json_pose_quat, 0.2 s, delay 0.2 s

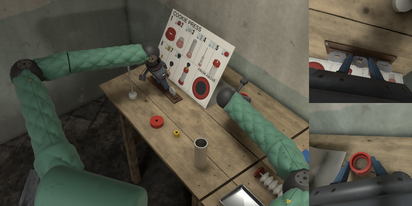R 902 410 30, 71 30 -64, 39 -92 0, 60. L 678 699 39, 26 0 -96, -2 100 0, 46. Base. Camera 34 -368 1117, 35 63 -69, 84 -54 -7
{"right": {"position": [0.902, 0.410, 0.030], "rotation": [0.086, -0.888, -0.180, -0.415], "gripper": 0.060}, "left": {"position": [0.678, 0.699, 0.039], "rotation": [0.132, -0.009, 0.991, 0.001], "gripper": 0.046}, "base": [0.000, 0.000, 0.000]}

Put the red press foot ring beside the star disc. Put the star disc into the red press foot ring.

{"right": {"position": [0.875, 0.405, 0.071], "rotation": [0.120, -0.869, -0.257, -0.405], "gripper": 0.050}, "left": {"position": [0.678, 0.698, 0.038], "rotation": [0.131, -0.008, 0.991, 0.001], "gripper": 0.041}}
